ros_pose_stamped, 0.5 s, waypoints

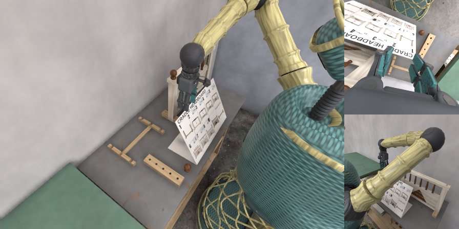R 481 80 352, 0 0 -100, -13 99 0, 52. Base. Camera 163 591 919, 42 -53 -74, -78 -63 2
pose: {position: {x: 0.4806, y: 0.0802, z: 0.3524}, orientation: {x: -0.067, y: 0.998, z: 0.000, w: 0.001}}
gripper: {position: 0.0521}
base: {forward: 0.0000, left: 0.0000, turn_left: 0.000}

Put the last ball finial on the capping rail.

pose: {position: {x: 0.4266, y: 0.1196, z: 0.3100}, orientation: {x: -0.353, y: 0.935, z: -0.003, w: 0.000}}
base: {forward: 0.0001, left: 0.0001, turn_left: 0.000}
